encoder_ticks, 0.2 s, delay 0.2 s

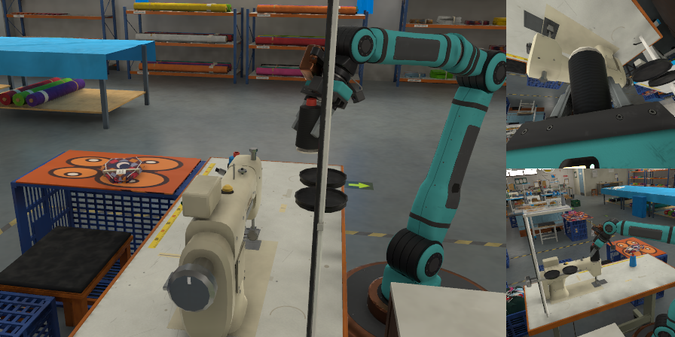R joints 2 -24 108 2 60 -2, 534 -11 345, 58 0 -82, 0 100 0, 56. Camera 1287 816 640, -55 -76 -33, -81 58 1
2071,1777,3282,2066,2732,2023,56

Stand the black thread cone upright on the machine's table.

2195,1718,3395,2051,2679,2039,46
